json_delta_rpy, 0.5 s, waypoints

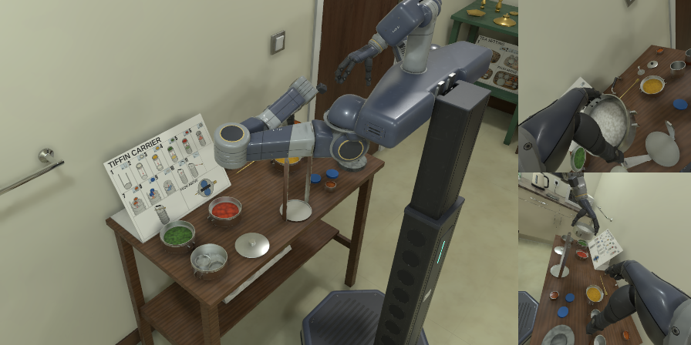R 376 -287 369, -4 31 -95, 50 83 24, 96, tips 15 -12 123, 21 106 124, 4 106 125, -13 107 122, -28 104 102. L 395 103 337, 2 -2 -100, -98 21 -2, 96, tips 16 14 122, 21 -111 120, 4 -111 124, -12 -108 122, -28 -103 103. Base. Camera -496 1176 1255, 53 -58 -62, -74 -68 0

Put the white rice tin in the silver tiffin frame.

{"right": {"position": {"x": 0.1, "y": -0.8, "z": -0.2}, "rotation": {"roll": 0.1, "pitch": 0.0, "yaw": -0.1}, "thumb": {"thumb_x": 0.0, "thumb_y": 0.1, "thumb_z": 0.0}, "index": {"index_x": 0.0, "index_y": -0.1, "index_z": 0.0}, "ring": {"ring_x": 0.0, "ring_y": -0.1, "ring_z": 0.0}}, "left": {"position": {"x": -42.0, "y": -22.2, "z": -2.2}, "rotation": {"roll": 0.6, "pitch": 1.0, "yaw": 21.3}, "thumb": {"thumb_x": -4.6, "thumb_y": -14.8, "thumb_z": 2.0}, "index": {"index_x": -1.6, "index_y": 14.2, "index_z": 4.1}, "middle": {"middle_x": 1.0, "middle_y": 16.8, "middle_z": 1.9}, "ring": {"ring_x": 1.3, "ring_y": 9.3, "ring_z": 2.1}}, "base": {"forward": -0.2, "left": -0.2, "turn_left": 0.0}}
